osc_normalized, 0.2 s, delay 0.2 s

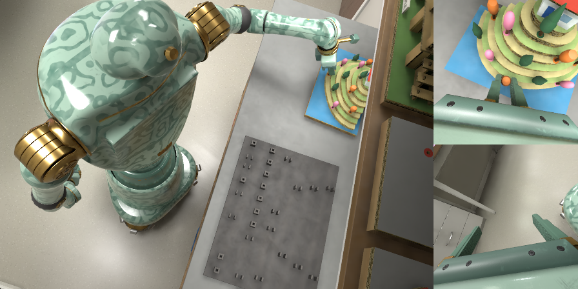R -215 -260 529, -81 25 -53, 53 71 -47, 110. L 346 659 910, 40 28 -87, 56 -83 -1, 20. Base. Camera 425 -224 1945, -16 32 -93, 73 68 11

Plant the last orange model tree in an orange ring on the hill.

[0.000, 0.000, 0.000, 0.000, 0.000, 0.000, -1.00, 0.000, 0.000, 0.000, 0.000, 0.000, 0.000, 0.68, 0.000, 0.000, 0.000]
